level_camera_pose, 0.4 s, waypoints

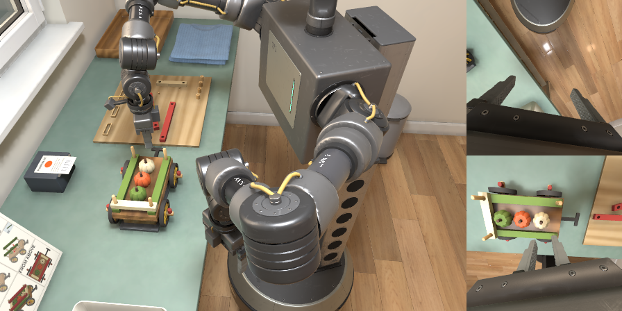R -255 785 823, -1 100 -1, -20 0 98, 29. L -22 822 477, 0 100 0, 64 1 -77, 110. Base. Camera 1761, 0 72 69, 100 0 0
R436696456499600499480500598029 L495705369500600500564501423110 B500500500

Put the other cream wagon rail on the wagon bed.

R435703498500600500452500588029 L495705369500600500564500423110
